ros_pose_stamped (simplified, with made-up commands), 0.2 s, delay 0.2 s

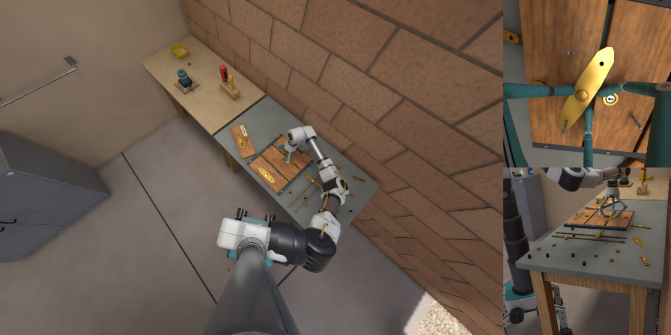R 596 -133 -1, 0 0 -100, -55 83 0, 40, tips 0 -30 167, 20 14 166, -19 14 166. Base. Camera 34 4 1124, 35 8 -93, 21 -98 0
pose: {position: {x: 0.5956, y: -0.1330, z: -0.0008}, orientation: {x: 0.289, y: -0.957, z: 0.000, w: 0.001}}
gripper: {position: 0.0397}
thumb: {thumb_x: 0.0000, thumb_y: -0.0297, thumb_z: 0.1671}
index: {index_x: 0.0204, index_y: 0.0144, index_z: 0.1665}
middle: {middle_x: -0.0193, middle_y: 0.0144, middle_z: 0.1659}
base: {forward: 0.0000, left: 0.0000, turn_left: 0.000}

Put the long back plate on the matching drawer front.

pose: {position: {x: 0.5955, y: -0.1331, z: 0.0052}, orientation: {x: 0.289, y: -0.957, z: -0.001, w: 0.001}}
gripper: {position: 0.0247}
thumb: {thumb_x: 0.0000, thumb_y: -0.0208, thumb_z: 0.1632}
index: {index_x: 0.0204, index_y: 0.0082, index_z: 0.1652}
middle: {middle_x: -0.0203, middle_y: 0.0083, middle_z: 0.1651}
base: {forward: 0.0001, left: 0.0000, turn_left: 0.000}
